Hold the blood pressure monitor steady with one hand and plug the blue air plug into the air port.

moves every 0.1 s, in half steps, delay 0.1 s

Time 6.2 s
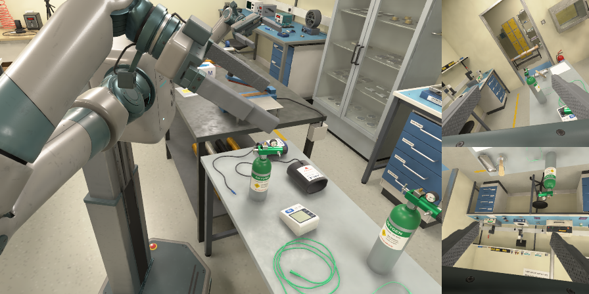C533 R523548358586551497504499600128e428565303 L551571563553512416420538454128e459627623

B509498504
hold
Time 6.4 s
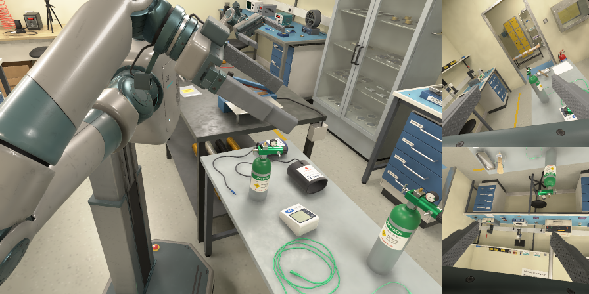C533 R526548358586551498503499600128e432565303 L553571563554512416420538454128e460627622

hold
hold
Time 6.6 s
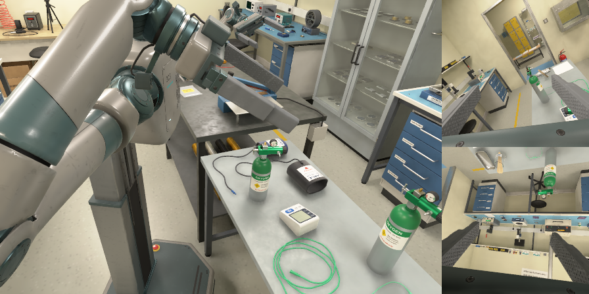C533 R525548358586550498503499600128e432565303 L552571563554511416420538454128e460627622

hold
hold
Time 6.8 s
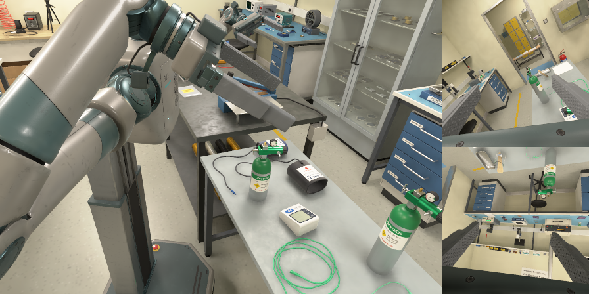C533 R525548358586550497503500600128e431565303 L552571563554511416420538454128e460627622

R503504500498498501500 L502508496501500502500
R501508502497494502500 L500518493505502504495
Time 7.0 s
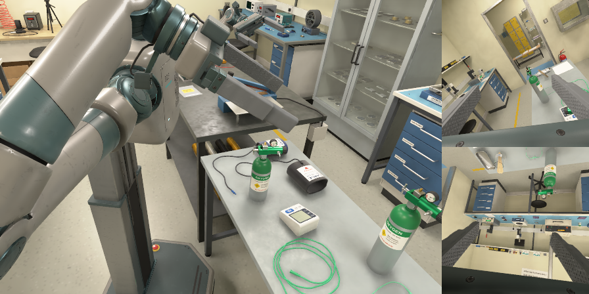C533 R526548358586551498503500600128e431565303 L553572563554512416420538454128e460627622

R502516503492488503500 L502538486510504507500
R509526506489482505500 L507558478515504511494
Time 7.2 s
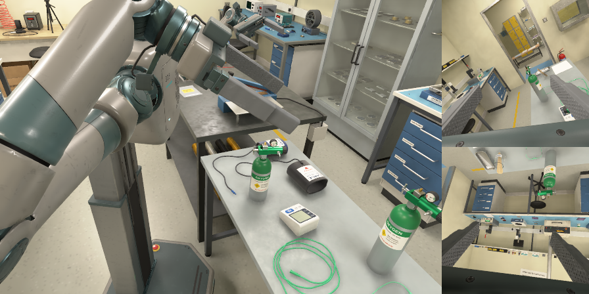C533 R526549359586551499501501600128e432566302 L553574562553514416419538455123e460627623

R517540507485476506500 L515584470522506514500
R524550510481470508500 L517604461526508516493
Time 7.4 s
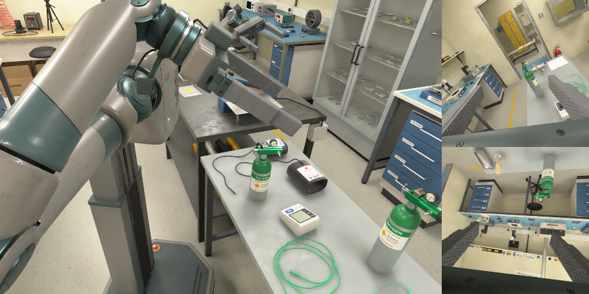C533 R528553359585553503493506600128e435569302 L555582559550522416416536459110e460625623

R528558512479466508500 L515618460530510518500
R529560516477464509500 L510626459533510518493
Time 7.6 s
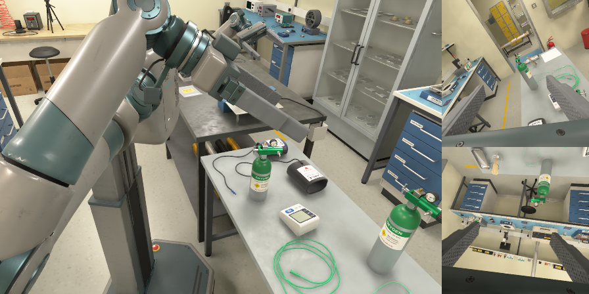C533 R530556360583555507485510598128e438574302 L556589557547529417414536463110e460624624

R528562519476464507500 L503628459536510519500
R526564523475464506500 L497628461536508516494
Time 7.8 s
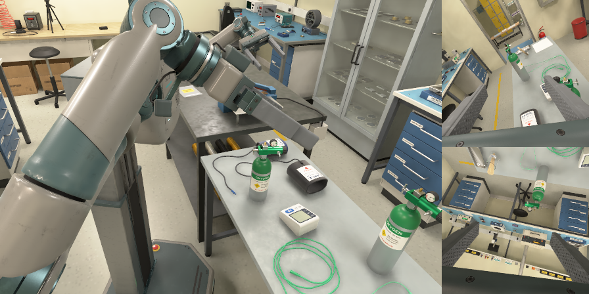C533 R533562361581558511475517595128e441578301 L557600553543539419411534469103e460621625

R527566525475464506500 L492628461535508514500
R527566525473464504500 L489628464534510513493
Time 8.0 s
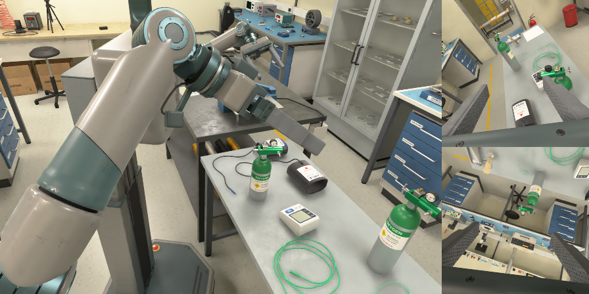C533 R535567364579560515465523591128e443581302 L557610550540549422409533475097e460619626

R527568527475464503500 L484628464535512512500
R526570530474464501500 L481626467536512509493
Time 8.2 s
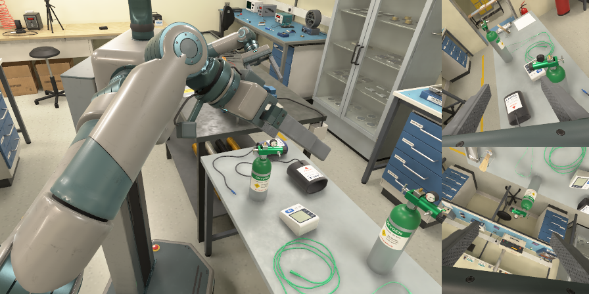C533 R537572366576562519456529585128e445584302 L556621547535557426407532481090e461616628

R528570532474462501500 L476624466536514506500
R529570534474462501500 L471622466536514506494e527442517
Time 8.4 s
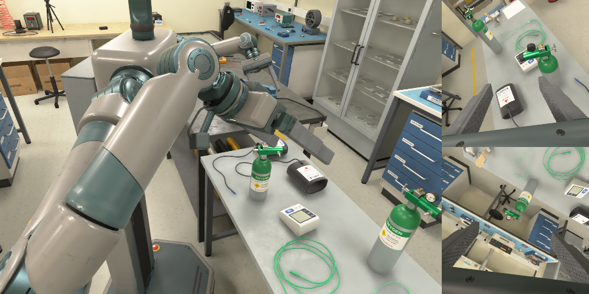C533 R541580369573564522445536575128e446586302 L554634543530567432406531489077e462613629

R526572536474462499500 L468618469537516503500e537432518
R527572537474464499500 L465616468536518502493
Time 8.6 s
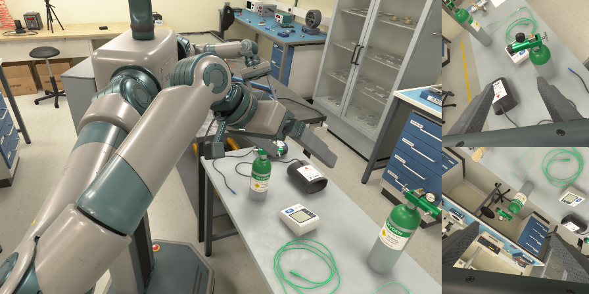C533 R543586372571566525438541566128e447586302 L552643540526574438405531496070e464608630

R525572539474464499500 L465612471533520498500e550448508
R528570539473464497500 L462608471532522497494e549500492
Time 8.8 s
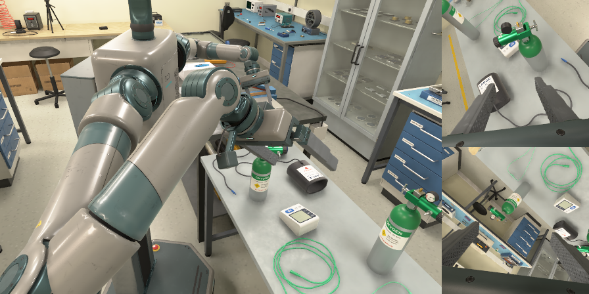C533 R545590374569567527433545559128e449588302 L550651538524578442405531503070e468602631

R526572540473464497500 L463604472532524497500e542552480
R526574543473464497500 L462600471531528495494e538586468
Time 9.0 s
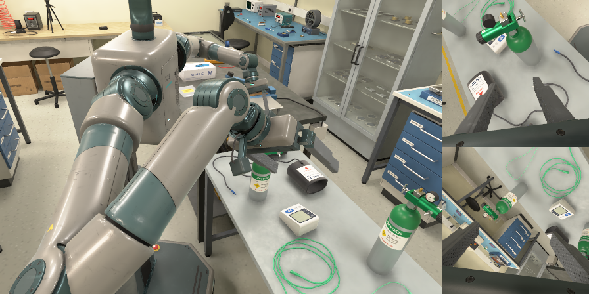C533 R547596377567569529428550548128e453592303 L547659536521583448406531512064e472605630

R524574544475464496500 L462596471531530492500
R525576546475462496500 L461590469530532491495
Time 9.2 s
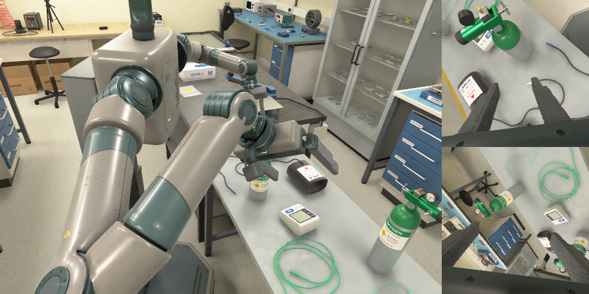C533 R550602381564570530424554537128e458597305 L544668534518587454408531522058e474612628

R524576547474462494500 L462584471529532492500
R524576547472462495500 L463578472526534491495
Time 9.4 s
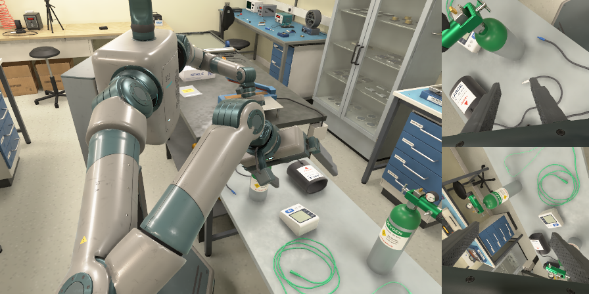C533 R552610385561572532421558521128e463602306 L540676531516591461412531535048e476619624

R523576550472464495500 L466572473526536491500
R524576551474464494500 L467568474523536491495
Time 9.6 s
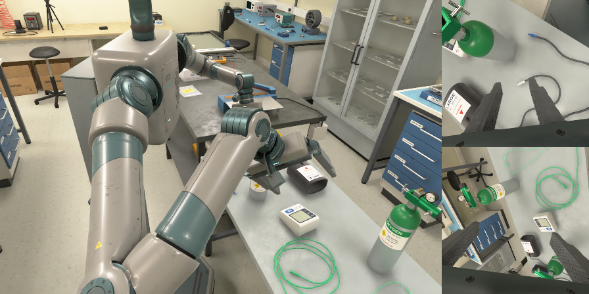C533 R554616389559574533420560509128e467607309 L538682529514593466417530546043e478625621

R524578551474464494500 L467564474523538491500
R523578550473462493500 L468560476520538490496
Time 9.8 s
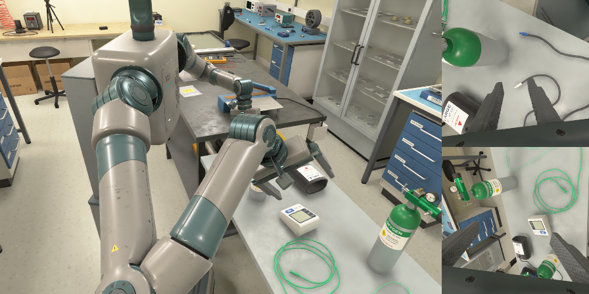C533 R556621392558575533421561499128e472611311 L536686527514594469421529554043e479630618

R522576551473462493500 L470554475520540490500
R522576551473462493500 L471550476519540492496
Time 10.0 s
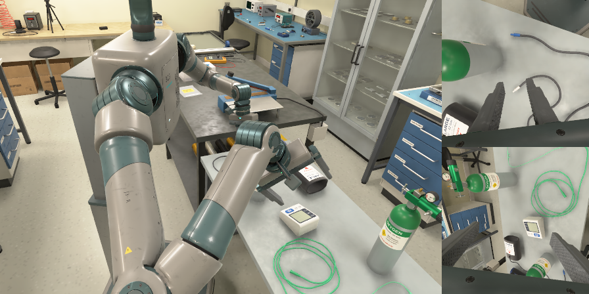C533 R559629397555577533424562483128e475616314 L533692524513596474430528566035e480634615

R523576553473462493500 L473546475519540492500
R521576554473462493500 L475544476519540492497
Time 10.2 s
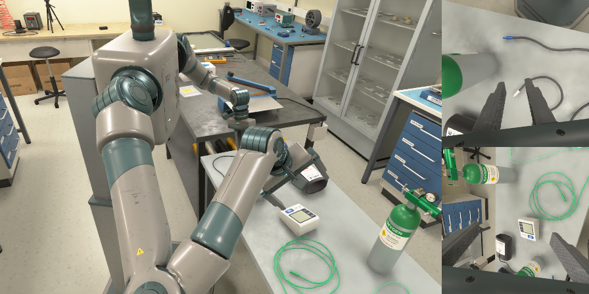C533 R560634401553578533427562473128e479620317 L532695523512596476437526573035e481638612

R520574552473462493500 L477540477516542491500
R520574552473462493500 L478538476514542492500
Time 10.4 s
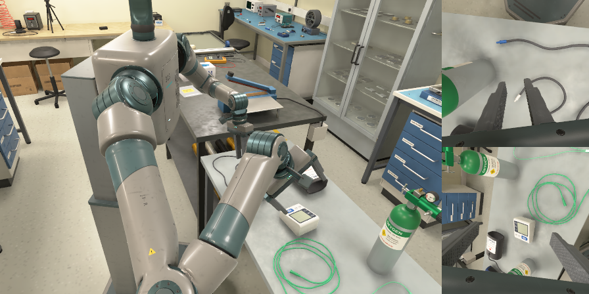C533 R562640405551579533431561461128e482623320 L530699521512597480446524581032e483641609

R518574553473462493500 L479534478514542492500
R518574553474462491500 L478534476514544492500
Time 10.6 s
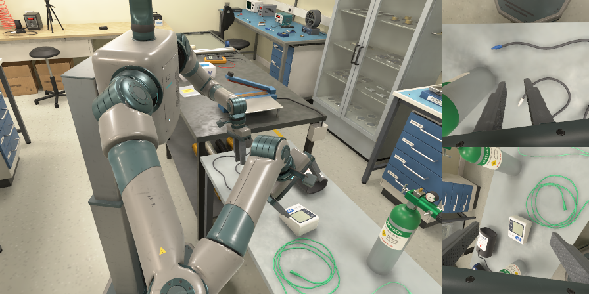C533 R564647409550581532438559449128e486626324 L528702519512598482457521588032e484644607

R518574553475462493500 L479532478514544492500
R517574552475462493500 L481528477513544494500
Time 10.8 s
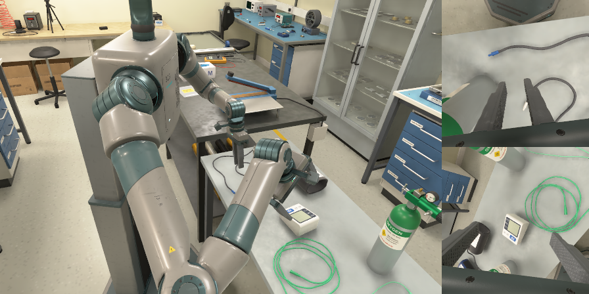C533 R566653413548582532445556438128e489629327 L527705517512598485469518593032e485646605

R515572553475462493500 L484526477511544492500
R514572551474462491500 L485524479511546492500
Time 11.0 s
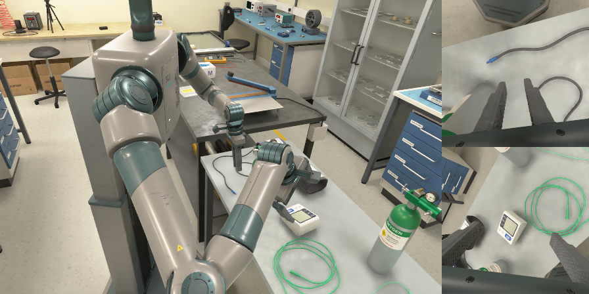C533 R567659418546583531453553429128e492631330 L526707515512598487481516597032e486647603

R514570551474462491500 L487522478510546493500
R514568551474462491500 L488520479511546495500
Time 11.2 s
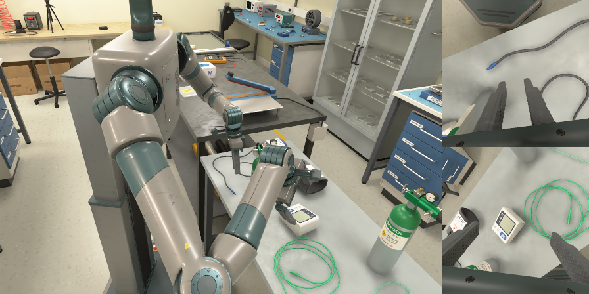C533 R569666423544585530465547419128e494634334 L525709513513599488497512599032e487649601

R513566550475462493500 L487518478511544495500
R513566550475460493500 L489516478511544495500
